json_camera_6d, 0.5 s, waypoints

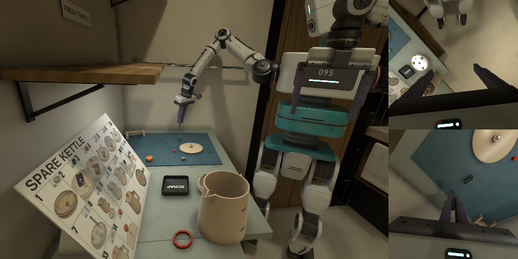R -85 -53 1146, -24 84 49, -64 24 -73, 11. L 352 -46 520, -5 94 35, 91 18 -36, 128. Base. Camera 1261, 5 -94 -35
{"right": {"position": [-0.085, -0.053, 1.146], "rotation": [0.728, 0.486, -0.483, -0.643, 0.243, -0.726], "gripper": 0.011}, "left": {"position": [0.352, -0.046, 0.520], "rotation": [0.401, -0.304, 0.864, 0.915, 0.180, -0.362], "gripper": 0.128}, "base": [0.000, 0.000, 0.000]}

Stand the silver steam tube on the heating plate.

{"right": {"position": [-0.017, -0.018, 0.976], "rotation": [0.940, 0.336, -0.056, -0.176, 0.339, -0.924], "gripper": 0.000}, "left": {"position": [0.352, -0.045, 0.520], "rotation": [0.401, -0.304, 0.864, 0.915, 0.180, -0.362], "gripper": 0.128}, "base": [0.000, 0.000, 0.000]}
